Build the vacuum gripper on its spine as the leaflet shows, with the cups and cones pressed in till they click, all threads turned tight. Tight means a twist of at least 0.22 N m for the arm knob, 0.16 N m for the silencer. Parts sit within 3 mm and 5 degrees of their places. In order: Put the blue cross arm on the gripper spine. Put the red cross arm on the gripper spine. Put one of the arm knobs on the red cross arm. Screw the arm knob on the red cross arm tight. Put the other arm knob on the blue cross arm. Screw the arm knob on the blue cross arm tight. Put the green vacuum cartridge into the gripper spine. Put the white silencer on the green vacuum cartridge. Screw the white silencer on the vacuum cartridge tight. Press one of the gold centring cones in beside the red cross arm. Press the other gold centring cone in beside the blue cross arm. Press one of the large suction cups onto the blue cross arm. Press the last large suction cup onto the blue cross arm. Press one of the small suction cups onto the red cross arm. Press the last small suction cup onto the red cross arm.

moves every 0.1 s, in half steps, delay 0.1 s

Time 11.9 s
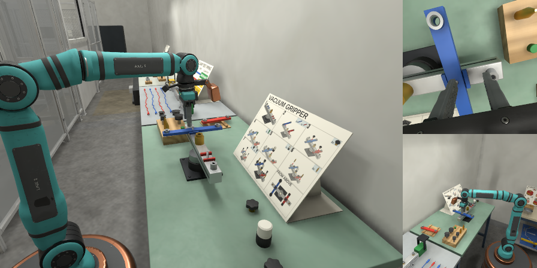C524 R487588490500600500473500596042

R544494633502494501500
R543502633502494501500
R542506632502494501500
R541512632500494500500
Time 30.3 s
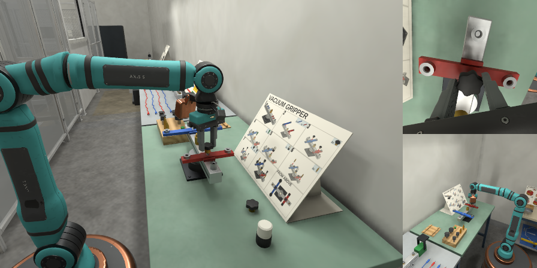C524 R506591426500600500422500438039

R497506500
hold
R497500500500498500500
hold
hold
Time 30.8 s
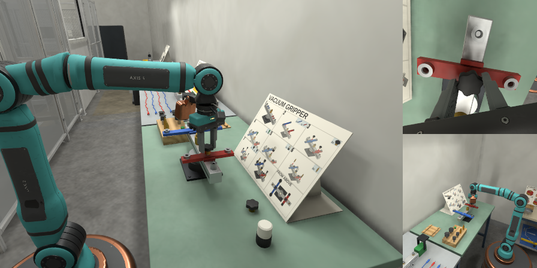C524 R506592426500600500422500437039

hold
R497500500500546500500
R497500500500592500500
R497500500500630500500
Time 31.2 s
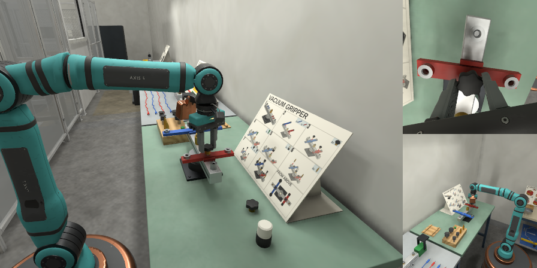C524 R506592426500600500415500447039

R498500499500638500500
R498500499500640500500
R498500500500636500500
R498500500500612500500
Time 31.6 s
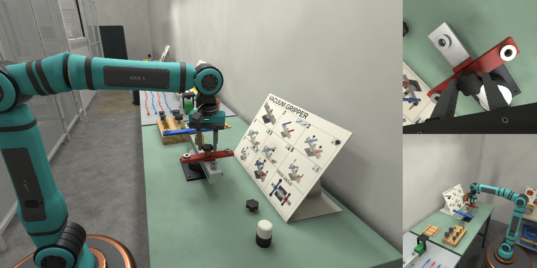C524 R506592426500600500403500524039

R497500499500582500500
R497500499500558500500
R497500500500548500500
R497500500500546500500
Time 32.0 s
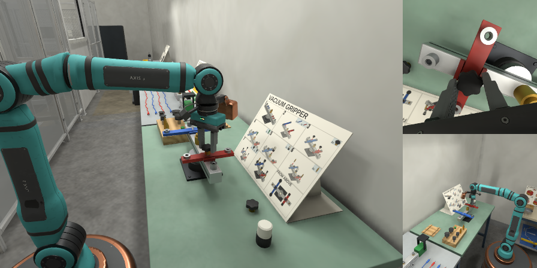C524 R506592426500600500425500567039

R497500500500552500500
R497500500500578500500
R497502500500608500500
R496502500500630500500
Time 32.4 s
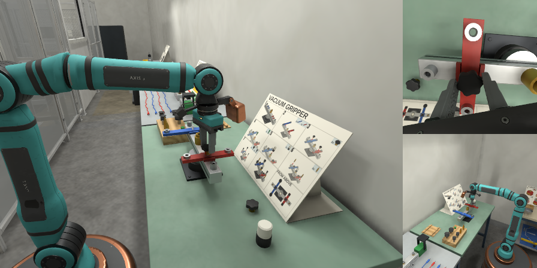C524 R506592426500600500453500589039

R496502498500638500500
R496502499500640500500
R496502500500642500500
R496502499500642500500
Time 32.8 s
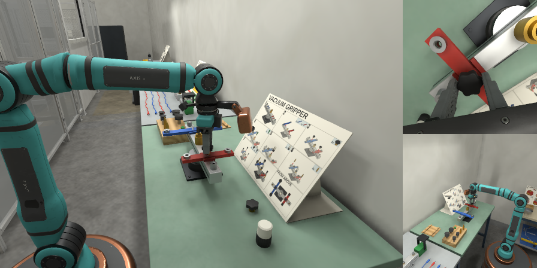C524 R506592426500600500531500595039

R496502500500642500500
R496502501500640500500
R496502499500640500500
R496502500500640500500
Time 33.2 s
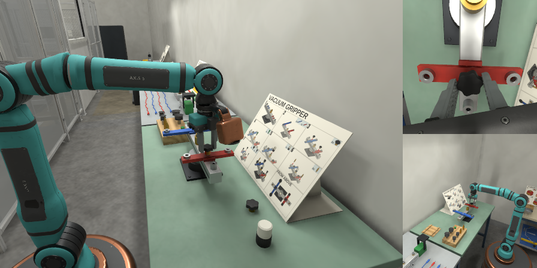C524 R506592425500600500591500541039

R496502501500636500500
R496502500500612500500
R496502500500582500500
R496502501500558500500
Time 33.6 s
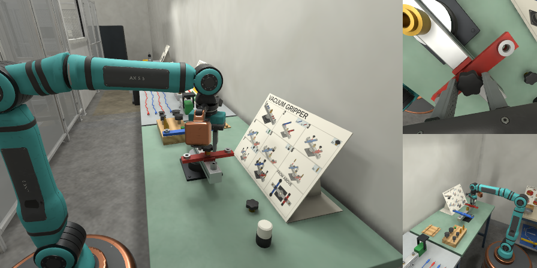C524 R506592425500600500595500469039

R496502500500548500500
R496502500500546500500
R496502500500552500500
R496502500500578500500
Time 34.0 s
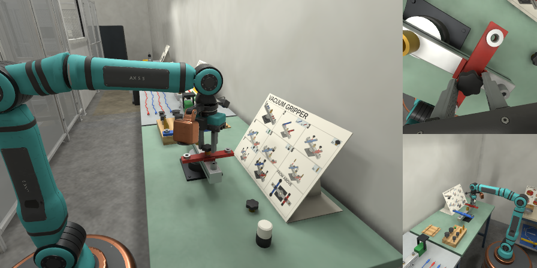C524 R506592425500600500582500443039

R496502501500600500500
R496502501500586500500
hold
hold
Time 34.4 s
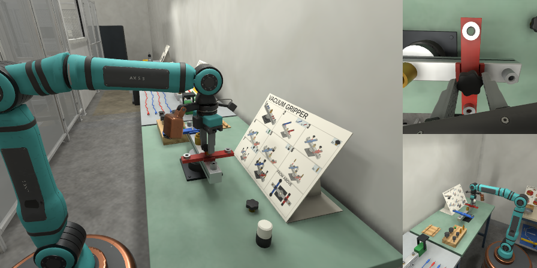C524 R506592426500600500546500411039

hold
hold
R497498501
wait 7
R497498501500500500512
hold
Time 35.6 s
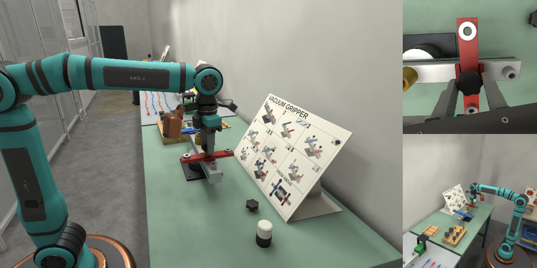C524 R506592426500600500543500410039

hold
hold
hold
R496498498501474498500
R496500498501432498500
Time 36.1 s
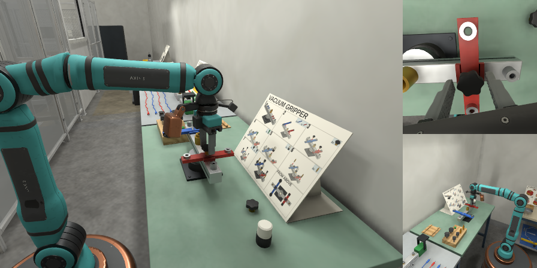C524 R506592426500600500543500410051

R496500498500392500500
R497500501500372500500
R499498501500368500500
R498498501500366500500
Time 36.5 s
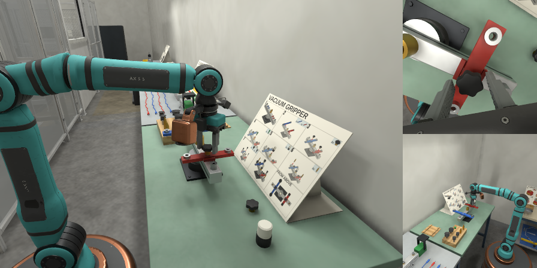C524 R506593425500600500586500450051

R498496501499366498500
R498496500500366498500
R498496500500368498500
R498498500500368498500
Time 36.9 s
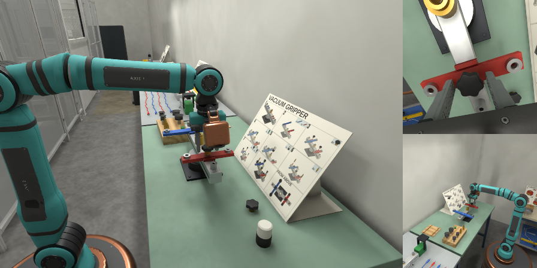C524 R506592426500600500597500526051

R498498499500368500500
R497498501500368500500
R497496500500368500500
R496496501502368499500
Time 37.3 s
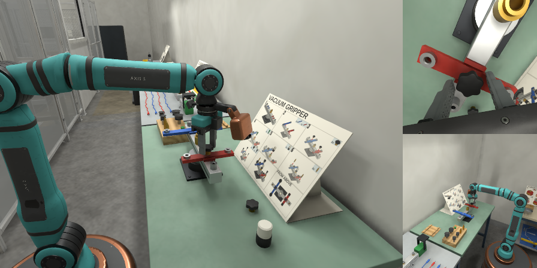C524 R506592426499600500550501587051

R496496500501368497500
R496498501501368498500
R498498500500366498500
R498498500500366500500
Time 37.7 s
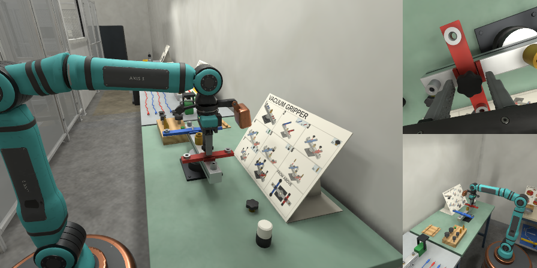C524 R506592426500600500475500597051

R498498499500366500500
R498496499500368500500
R497496500500368500500
R497496500500368500500
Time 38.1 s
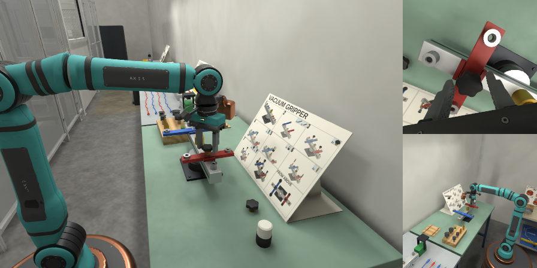C524 R506592426500600500409500541051

R497498499500368500500
R498498499500368500500
R498498500500394500500
R498498502500436500500
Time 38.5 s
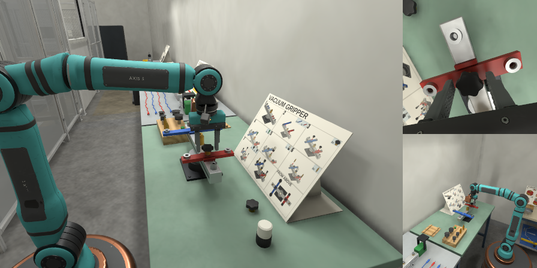C524 R506592425501600500403501475051

R497498501
hold
hold
R498496499500502500460
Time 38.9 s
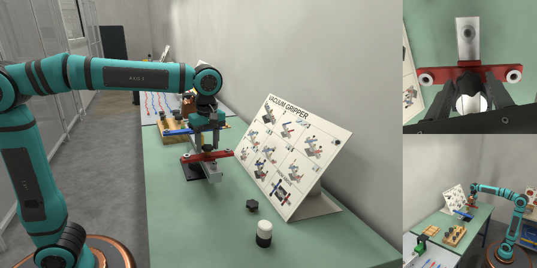C524 R506592426500600500410500457051

R498496499500502500460
R498496499500500500460
R496498500500500500490
R496498500500500500490
R496498500500528500490
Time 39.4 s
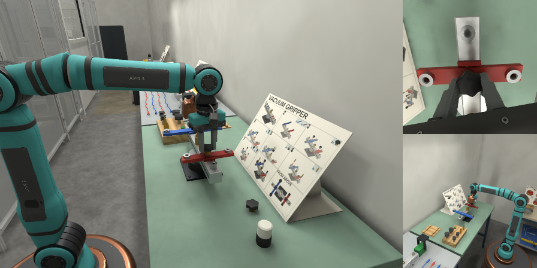C524 R506592426500600500410500457033

R496498500500570500500
R496498500500608500500
R496498499500628500500
R496498499500632500500
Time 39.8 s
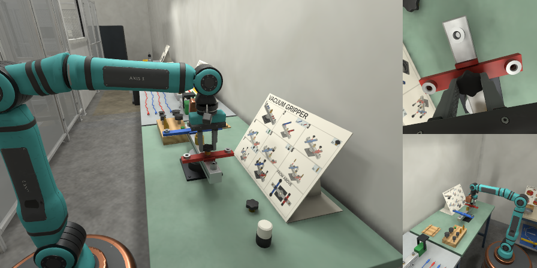C524 R506592426500600500401500487033

R496498500500634500500
R498498499500634500500
R497498499500634500500
R497498500500634500500
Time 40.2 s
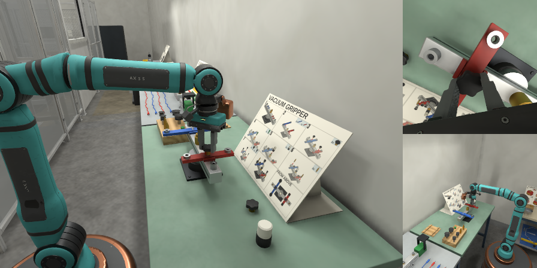C524 R506592426500600500420500560033

R497498500500634500500
R497498501500634500500
R496498499500634500500
R496498499502632500500
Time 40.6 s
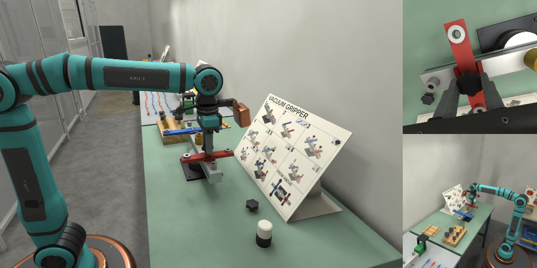C524 R506592426500600500487500599033

R496498500502632500500
R498498501500614500500
R497498499500586500500
R497498500500560500500
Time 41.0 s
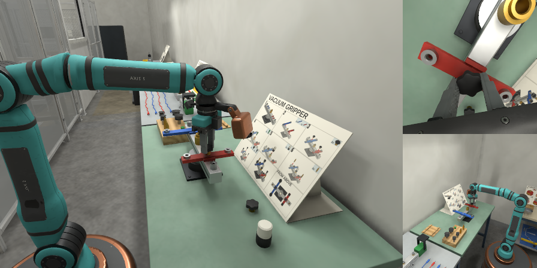C524 R506592426500600500560500580033

R497498500501548499500
R497498500501546499500
R497498500500544500500
R497498501500562500500
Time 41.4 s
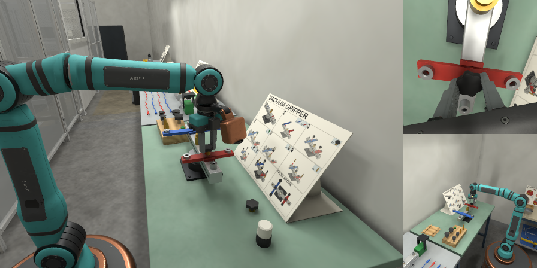C524 R506592426500600500583500556033

R497498501501590498500
R497498501501616498500
R498498499500628500500
R498498500500632500500
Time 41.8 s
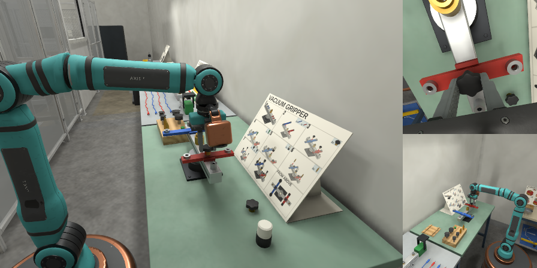C524 R506592426500600500599500512033

R498498500500632500500
R498498501500634500500
R497498499500632500500
R497498500500606500500
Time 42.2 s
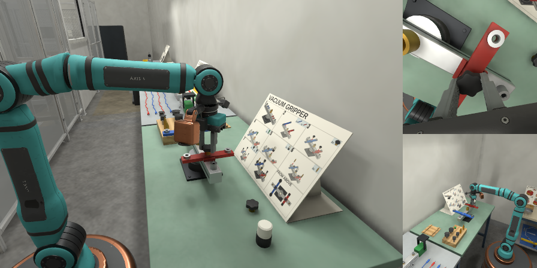C524 R506592426500600500579500439033

R497498500500564500500
hold
hold
hold
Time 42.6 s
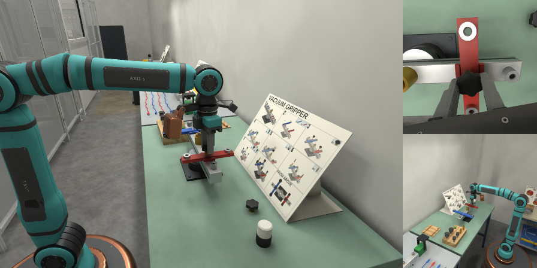C524 R506592426500600500543500410033

R498498499500500500517
hold
hold
hold
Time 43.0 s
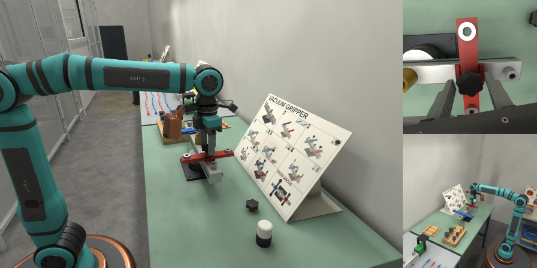C524 R506593425500600500542500409050

hold
R497498501500472500500
R497498501500428500500
R497498501501388498500
R497496501499368497500
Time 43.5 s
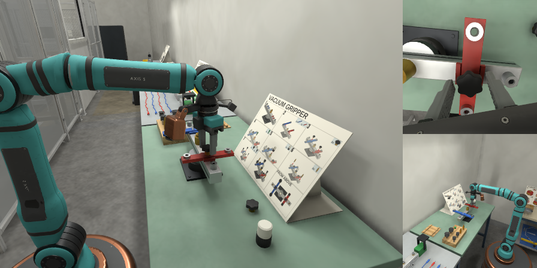C524 R506593426499600500562501421050

R497496500500364497500
R497496500499364498500
R497498499500364500500
R498498500500364500500
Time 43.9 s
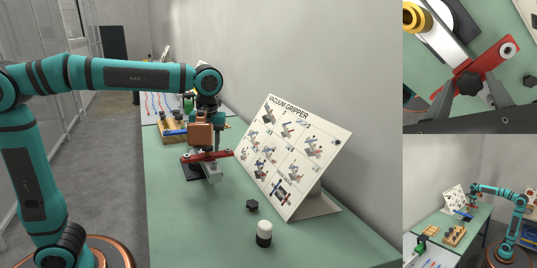C524 R506592426500600500599500489050

R496498500500364498500
R496498501500364498500
R496498500499364497500
R497498501498364499500
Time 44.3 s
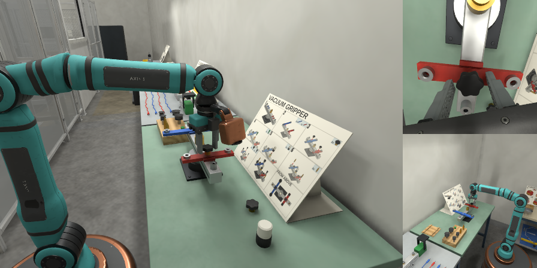C524 R506593426500600500577500564050

R499498499499364499500
R497496499500364500500
R497496499502364499500
R498496500502364500500
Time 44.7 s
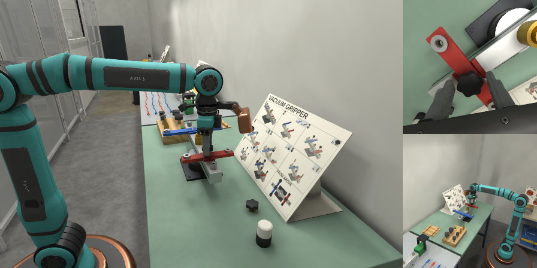C524 R506593426500600499507501600050

R498498500500364500500
R498498500500364500500
R497498501500364500500
R497498500500364500500
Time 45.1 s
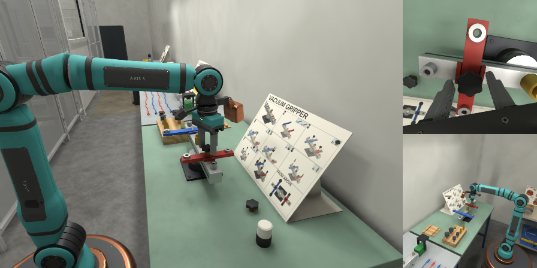C524 R506593426500600500433500574050

R497498500500364500500
R497498499500364500500
R497498499500364500500
R498498500500364500500
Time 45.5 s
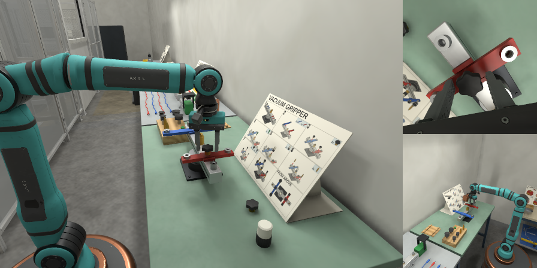C524 R506593426500600500400500503050

R498496500500364500500
R498496499499364502500
R498496499499392502500
R497498500499434502500
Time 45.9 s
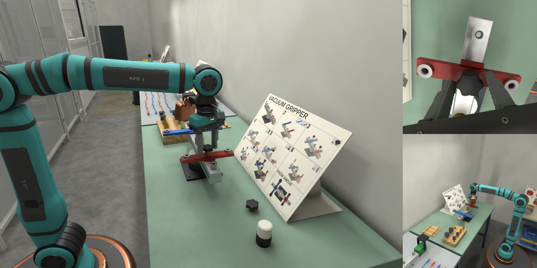C524 R506592425500600500429500430050

hold
hold
hold
R497498499500502500460
